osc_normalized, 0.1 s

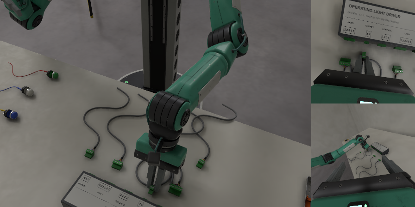R 593 -124 321, 45 84 -31, 85 -51 -15, 110. L 846 263 20, 35 -5 -93, -16 -99 0, 9. Camera 1200 374 695, -66 -20 -72, -29 96 0

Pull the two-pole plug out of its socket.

[0.000, 0.000, 0.000, 0.000, 0.000, 0.000, -1.00, 0.000, 0.001, 0.000, 0.000, 0.000, 0.000, 1.00]
